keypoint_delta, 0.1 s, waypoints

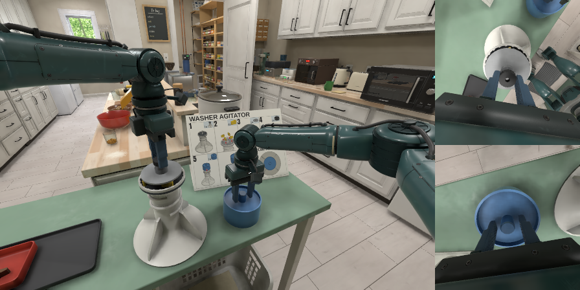R 81 422 449, 0 100 -1, -91 -1 -41, 44. L -142 238 379, -1 100 0, 62 0 -79, 31. Base. Camera 501, 0 47 88, 100 0 0

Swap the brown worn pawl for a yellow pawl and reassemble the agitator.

R500499500500501500500500500 L500504500480500524518500476 B500500500
